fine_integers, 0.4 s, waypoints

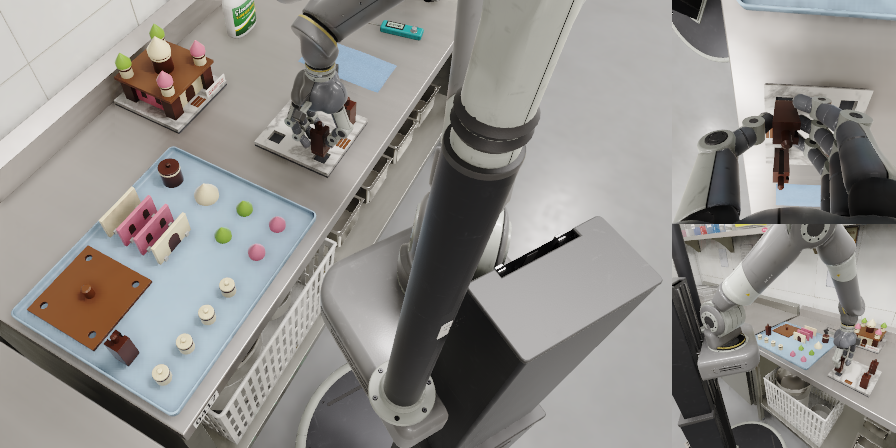R 549 -45 95, 0 1 -100, 85 53 0, 27, tips 0 -25 176, 30 20 177, 0 25 179, -30 20 177. Base. Camera -227 360 1031, 49 -28 -83, -49 -87 1
54936,-4537,9461,-15211,-27423,-52,2687,0,-2505,17591,3034,1994,17737,0,2512,17858,-3034,1996,17738,0,0,0

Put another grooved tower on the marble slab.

55097,-4853,9169,-15244,-27476,-5,1146,0,-2121,17480,3034,1917,17739,0,1854,17665,-3034,1919,17739,-10,-1,4
